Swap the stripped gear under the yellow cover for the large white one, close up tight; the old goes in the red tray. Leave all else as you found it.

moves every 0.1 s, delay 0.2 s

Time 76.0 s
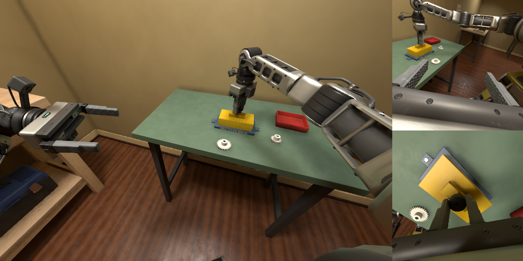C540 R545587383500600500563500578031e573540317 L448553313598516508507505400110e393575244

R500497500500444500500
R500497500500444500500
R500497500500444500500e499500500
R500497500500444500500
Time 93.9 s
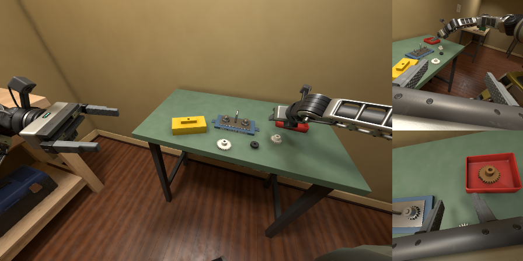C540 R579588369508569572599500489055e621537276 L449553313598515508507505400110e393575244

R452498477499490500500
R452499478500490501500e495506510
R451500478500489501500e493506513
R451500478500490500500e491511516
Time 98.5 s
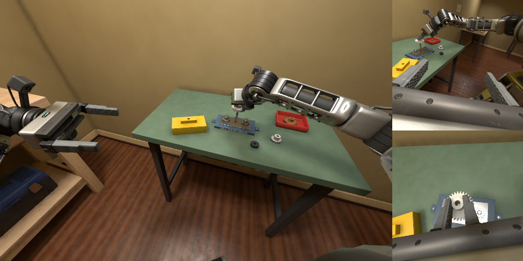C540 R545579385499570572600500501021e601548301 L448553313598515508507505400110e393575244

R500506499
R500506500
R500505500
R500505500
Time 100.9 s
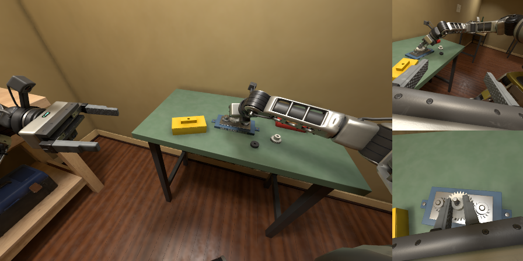C540 R545594385499570572600500501021e601553299 L448553314598515508507505400110e393575244

R500506501
R500506501
R500506501
R500504501
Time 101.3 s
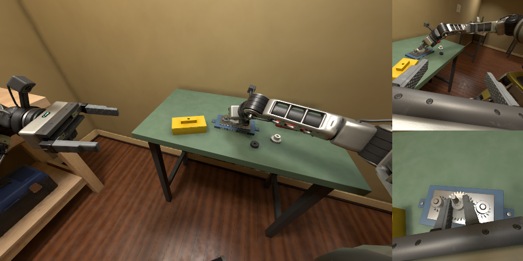C540 R545596385499570572600500501021e600554299 L448553313598515508507505400110e393575244

hold
hold
R500500500
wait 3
R500500500500500500517
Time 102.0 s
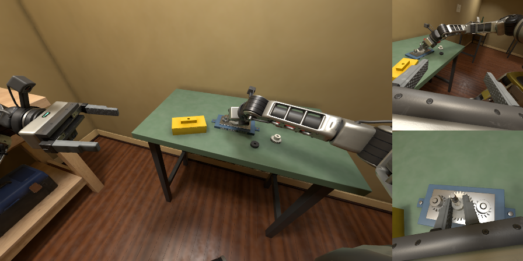C540 R545596385499570572600500501021e600555299 L448553313598515508507505400110e393575244

hold
hold
hold
R500498500
R500489497
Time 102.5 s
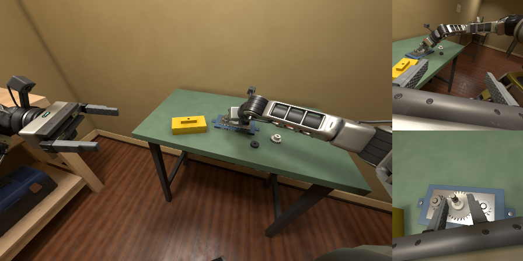C540 R545596385499570572600500501038e600555299 L448553313598515508507505400110e393575244

R500481494
R500486496
hold
R500500500
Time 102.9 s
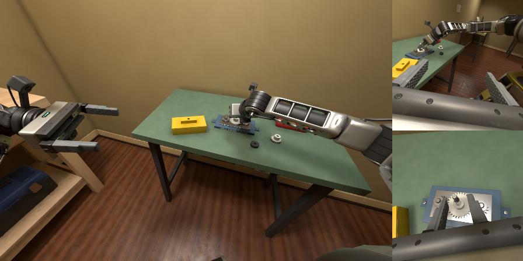C540 R545591383499570572600500501038e602553299 L448553313598515508507505400110e393575244

hold
R498498498500500500540
R492492493500500500540
R482485486500499500540
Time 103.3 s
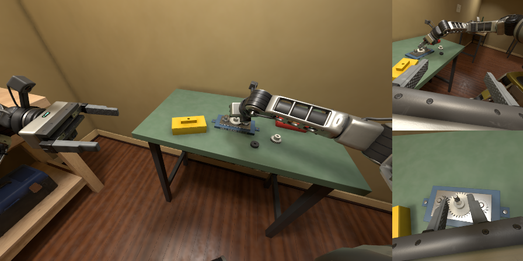C540 R544590383499570572600500501038e602553299 L449553314598515508507505400110e393575244

R466481483500498500540
R454482484500497500540
R447483487500497500540
R445486489499496500527e463502524
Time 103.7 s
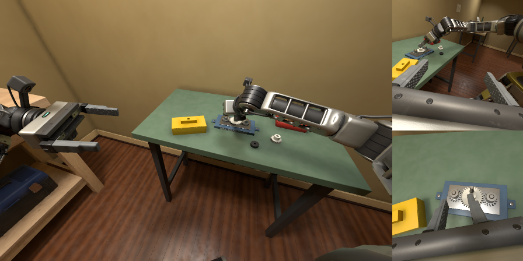C540 R532584377497569572600500504068e596553303 L448553314598515508507505400110e393575244

R444489492499496500500
R444494494500497500500
R444501498500497500500
R448508502500497500500
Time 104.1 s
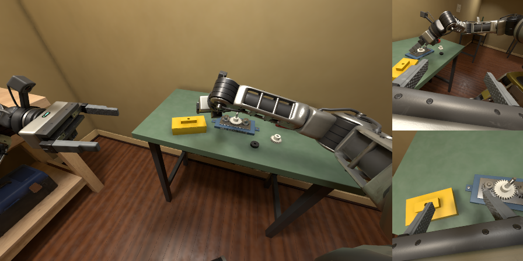C540 R508579373494570571600500509095e579555312 L449553313598516508507505400110e393575244

R463515506500497500500
R479519508
R492514506
hold
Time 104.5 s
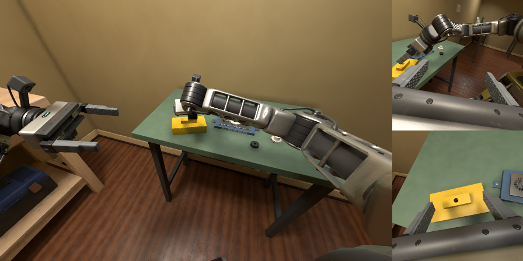C540 R492584375492570571599500512095e564558316 L449553313598516508507505400110e393575244

R500500500
hold
R500502501
R500510505
R499518508
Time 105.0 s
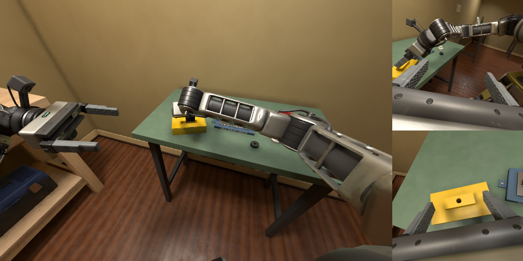C540 R491586375491570571599500512095e564558315 L448553313598515508507505400110e393575244

R499519509
R499515507
hold
R500502501
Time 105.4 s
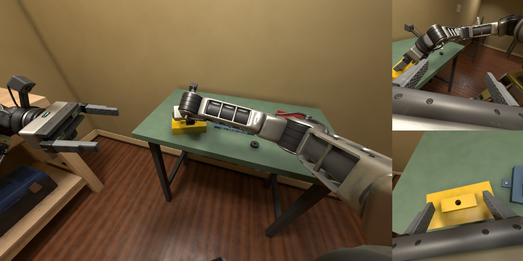C540 R490592378491570571599500512095e562561315 L448553313598515508507505400110e393575244

hold
hold
R500500500500500500460
R500500500500500500460
R500500500500500500460
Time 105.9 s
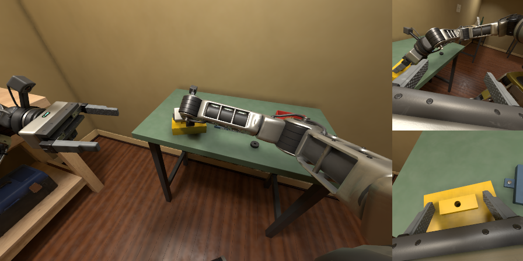C540 R490594379491570571599500512095e562561315 L448553313598515508507505400110e393575244

R500500500500500500460
R500497500500500500490
R502488500500501500490
R506477501500503500490
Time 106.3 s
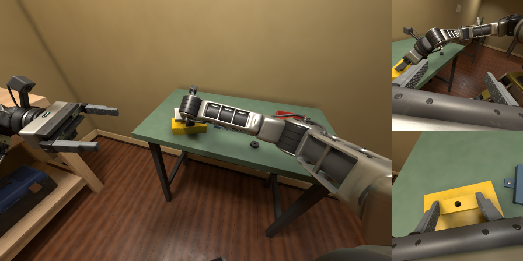C540 R490594379491570571599500512069e562561315 L448553313598515508507505400110e393575244

R517468502500505500500
R528465503500507500500
R537467504500509500500
R542472505500510500500
